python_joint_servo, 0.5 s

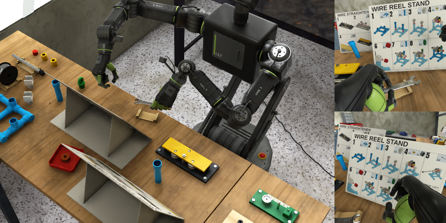R joints 104 67 -92 93 -77 54 -145, 554 -283 146, 2 52 -85, 100 0 2, 8, tips 18 31 107, 18 63 108, 7 44 74, -10 40 66, -22 39 59. L joints 67 3 -67 106 23 -100 107, 478 -124 64, 21 -47 -86, -95 -32 -5, 2, tips 18 -33 107, 19 -57 109, 7 -43 65, -10 -41 58, -21 -40 53. Torso joints 316. Base. Camera 1493 802 1497, -52 -44 -73, -63 78 -2
right.servo_j([1.818, 1.166, -1.603, 1.617, -1.345, 0.937, -2.524])
right.gripper.move(0.008)
right.move_thumb(0.018, 0.031, 0.107)
right.move_index(0.018, 0.063, 0.108)
right.move_middle(0.007, 0.044, 0.074)
right.move_ring(-0.010, 0.040, 0.066)
right.move_little(-0.022, 0.039, 0.059)
left.servo_j([1.173, 0.051, -1.176, 1.854, 0.398, -1.737, 1.871])
left.gripper.move(0.002)
left.move_thumb(0.018, -0.033, 0.107)
left.move_index(0.019, -0.057, 0.109)
left.move_middle(0.007, -0.043, 0.065)
left.move_ring(-0.010, -0.041, 0.058)
left.move_little(-0.021, -0.040, 0.053)
torso.move(0.316)
base.move(0.000, 0.000, 0.000)

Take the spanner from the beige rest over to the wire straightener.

right.servo_j([1.818, 1.168, -1.602, 1.617, -1.345, 0.937, -2.525])
right.gripper.move(0.007)
right.move_thumb(0.018, 0.032, 0.106)
right.move_index(0.018, 0.062, 0.108)
right.move_little(-0.021, 0.039, 0.059)
left.servo_j([1.165, 0.388, -0.997, 1.975, 0.625, -1.584, 1.619])
left.gripper.move(0.000)
left.move_thumb(0.018, -0.036, 0.105)
left.move_index(0.019, -0.052, 0.106)
left.move_middle(0.007, -0.044, 0.064)
left.move_ring(-0.011, -0.042, 0.058)
left.move_little(-0.021, -0.041, 0.052)
